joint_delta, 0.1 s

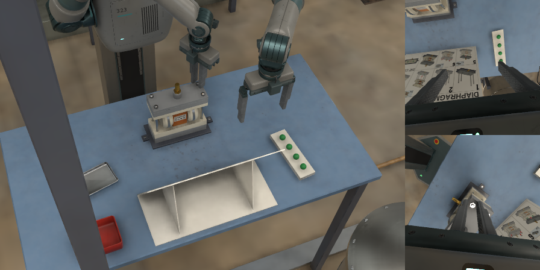R joints 152 -12 -133 106 -17 48 122, 435 103 1081, 0 0 -100, 90 44 0, 22. L joints 122 23 -109 65 118 -98 39, 701 196 1191, 0 0 -100, 0 100 0, 128. Torso joints 672. Base. Camera 1532 -394 2420, -53 26 -81, 39 92 3

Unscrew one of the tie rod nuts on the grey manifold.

R501498500498502503513500 L500501500501500500500500 B500500500
